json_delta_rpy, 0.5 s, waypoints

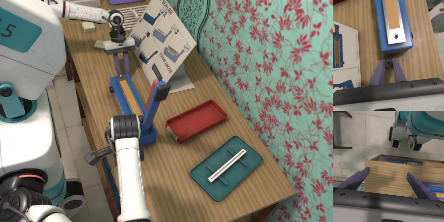R 298 -195 206, 0 0 -100, 0 100 0, 128. L 462 402 25, 1 -37 -93, -100 -4 0, 26. Base. Camera 183 -594 1028, 30 57 -76, 93 -36 10

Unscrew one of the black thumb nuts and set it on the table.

{"right": {"position": {"x": -0.1, "y": 0.1, "z": -0.1}}, "left": {"position": {"x": 0.0, "y": 0.0, "z": -8.0}, "rotation": {"roll": 0.1, "pitch": 0.0, "yaw": 0.0}, "grip": 0.00}, "base": {"forward": 0.1, "left": 0.0, "turn_left": 0.0}}
